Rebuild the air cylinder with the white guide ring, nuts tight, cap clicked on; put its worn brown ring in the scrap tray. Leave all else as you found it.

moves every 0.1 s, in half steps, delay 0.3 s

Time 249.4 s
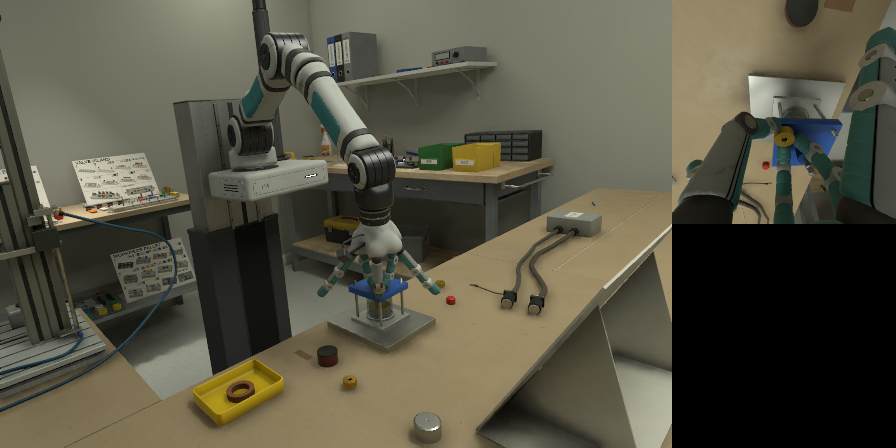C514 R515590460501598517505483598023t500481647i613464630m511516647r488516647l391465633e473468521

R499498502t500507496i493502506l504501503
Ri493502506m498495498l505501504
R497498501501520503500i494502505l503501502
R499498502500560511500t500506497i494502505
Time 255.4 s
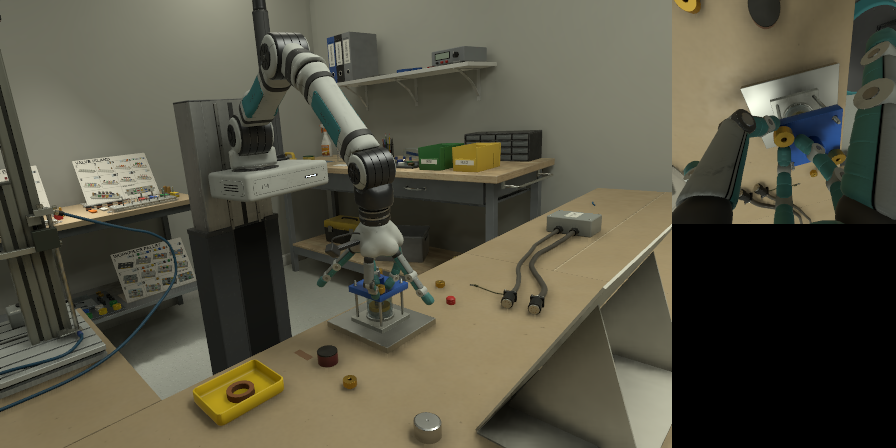C514 R515590460501599517532484593027t500479647i612464630m512517646r487518646l389464631e473468521

Rt500505498m499497499r502498499
Rt500510496i497501502m498495497r503497497l501500500
Rt500511496i494502505m496494497r503497497l504502504
Rt500509496i494502505r503496497l506502505
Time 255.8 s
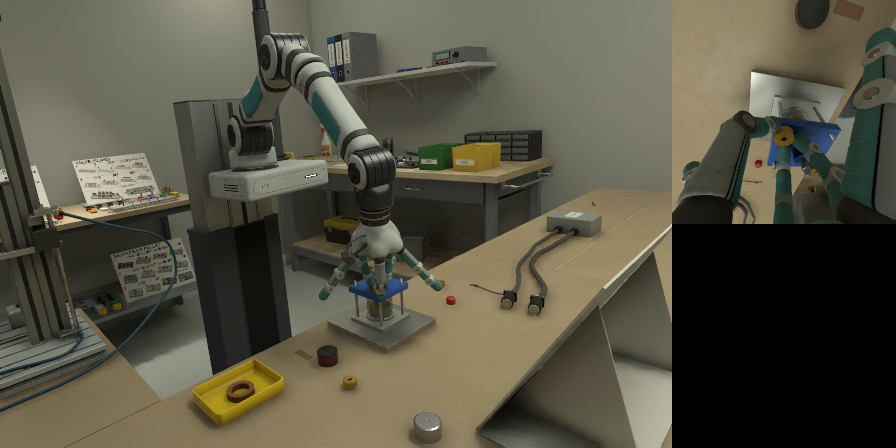C514 R515590460501598518500482598022t500479647i612464630m511516647r489514647l389464631e473468521

R497498501500530506500t500509496i494502505m496493496r504494497l506502505
R497498501500572513500i494502505r504494496l505502504
R497498503501596515500t500510495i494502504m495492495r504493496l505502504
R497498503502602518500t500511495i494502504m494491495r504492496
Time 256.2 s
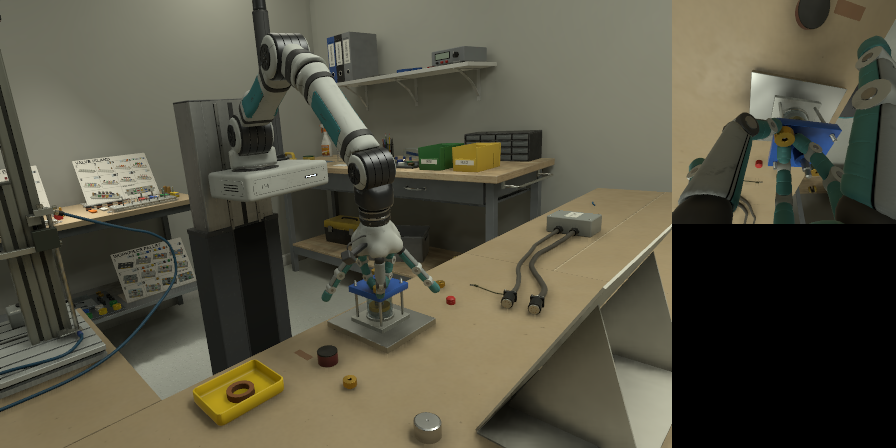C514 R515590460501598518503482598021t500482647i607465634m511516647r489515647l394466636e473468521

R499498502502602518500t500512494i494502504m493491495r505492496
R499498502502600518500i493502504r505492495
R497498501502600518500i493502504
R497498501502602518500i493502504
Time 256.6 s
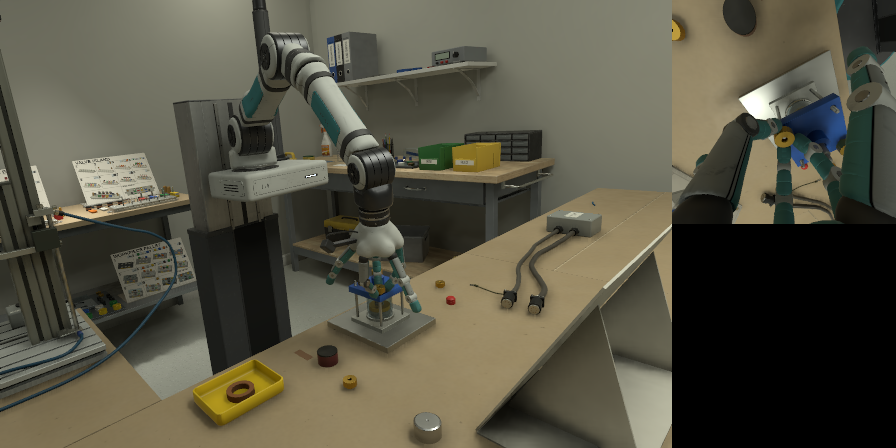C514 R515590460501598517568487572020t500482647i600468639m511515647r490514646l399468640e473468521

R497498501502602518500
R499498504502602518500
R499498504502602518500i498501501r503493497
R499498504501602520500
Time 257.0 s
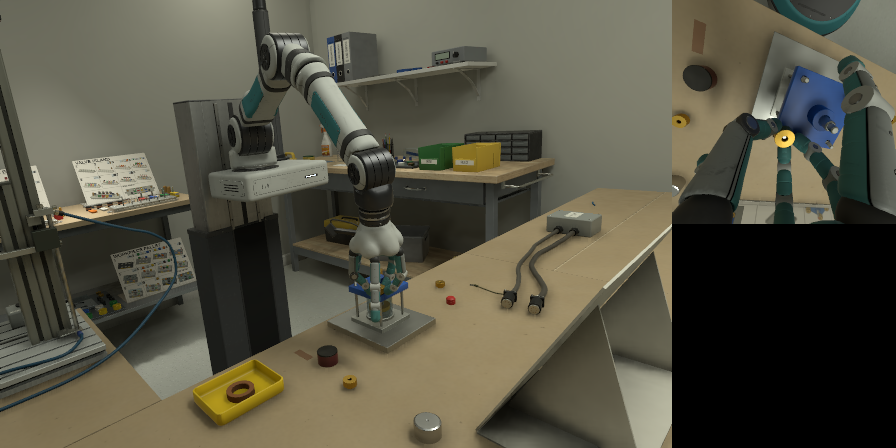C514 R515590460501598517600498504019t500482647i592470644m511514647r490514646l400468640e473468521

R497498501501602520500
R497498503502600518500
R497500503502600518500
R497500503502602518500m493494495r499488496
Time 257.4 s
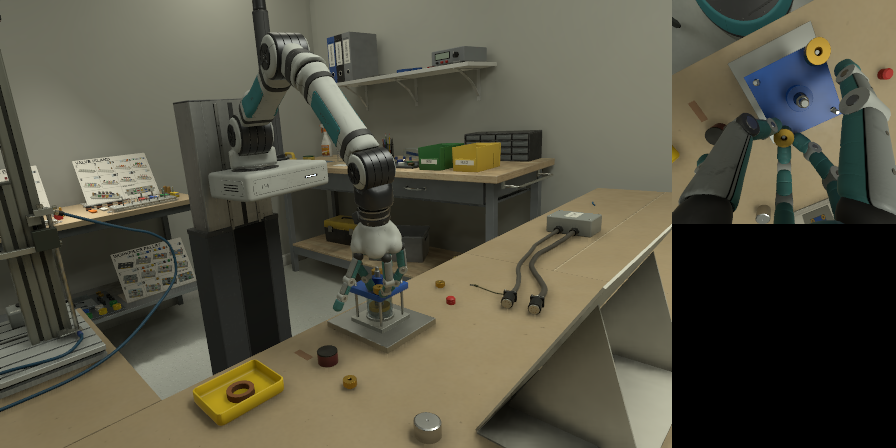C514 R515590460501599517574511434019t500482647i589471645m510514647r490514646l400468640e473468521

R497500503502602518500r495486496
R497500503502602518500t501513493m496494496r491484496
R495498502504602518500t501513493r499490496
R494498504504602518500r504492496
